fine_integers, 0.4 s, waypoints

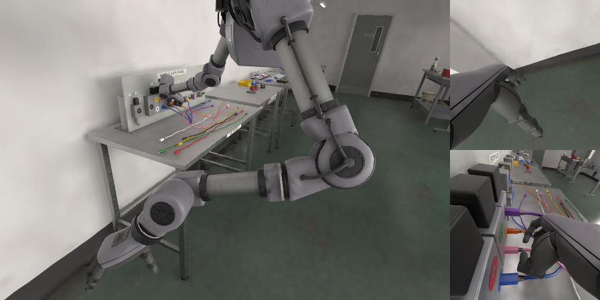R 359 -752 100, 32 -30 -90, -77 -63 -7, 8, tips 15 29 109, 22 63 109, 5 43 72, -11 41 63, -27 37 58. L 311 392 64, 0 0 -100, -100 0 0, 96, tips 15 12 123, 26 -105 124, 5 -106 125, -16 -106 122, -40 -102 103. Base. Camera 143 750 542, -8 -89 -45, -100 6 5
35894,-75170,10005,26447,-12816,6478,839,1514,2945,10904,2236,6305,10894,500,4265,7249,-1145,4099,6297,-2697,3708,5769,31079,39187,6392,-22211,22201,-14,9600,1502,1199,12308,2592,-10543,12444,500,-10619,12530,-1611,-10633,12169,-3972,-10202,10318,0,0,0

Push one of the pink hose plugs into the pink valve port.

34170,-69571,12489,28197,-9681,6628,1153,1565,2730,10874,2272,6534,10907,500,4327,7411,-1151,4024,6578,-2691,3733,5920,31074,39162,6385,-22210,22200,-14,9600,1500,1194,12310,2591,-10540,12445,500,-10616,12531,-1611,-10632,12169,-3972,-10201,10319,11,-8,3
